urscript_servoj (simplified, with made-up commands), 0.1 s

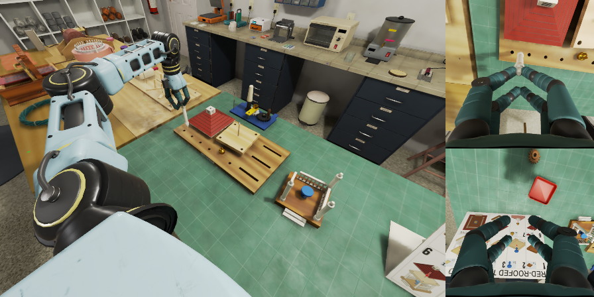R joints 146 79 -121 112 -72 109 114, 379 -367 320, 0 0 -100, -17 99 0, 26, tips 19 -22 131, 19 21 131, -19 22 131, -19 -21 131. L joints 111 80 -109 66 -87 92 -97, 432 605 192, 0 0 -100, 13 -99 0, 4, tips 19 9 131, 19 -12 132, -19 -4 130, -19 7 130. Torso joints 751. Base. Camera 110 55 590, 49 46 -74, 68 -73 0
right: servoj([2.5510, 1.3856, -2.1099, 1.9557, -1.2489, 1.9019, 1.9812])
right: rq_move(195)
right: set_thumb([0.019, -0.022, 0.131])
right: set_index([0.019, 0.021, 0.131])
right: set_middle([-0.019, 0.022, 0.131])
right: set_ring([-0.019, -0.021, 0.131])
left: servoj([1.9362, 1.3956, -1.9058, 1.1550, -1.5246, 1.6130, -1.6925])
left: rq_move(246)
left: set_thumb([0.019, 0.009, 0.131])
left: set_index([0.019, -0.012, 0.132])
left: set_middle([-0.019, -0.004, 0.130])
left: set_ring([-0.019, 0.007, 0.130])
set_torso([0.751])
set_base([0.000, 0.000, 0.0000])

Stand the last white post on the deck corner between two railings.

right: rq_move(196)
right: set_middle([-0.019, 0.021, 0.131])
left: servoj([1.9398, 1.3892, -1.8748, 1.3508, -1.5194, 1.6399, -1.4886])
left: rq_move(255)
left: set_thumb([0.019, -0.005, 0.124])
left: set_index([0.019, 0.010, 0.121])
left: set_middle([-0.019, 0.014, 0.120])
left: set_ring([-0.019, -0.010, 0.121])
set_base([0.000, 0.000, 0.0002])
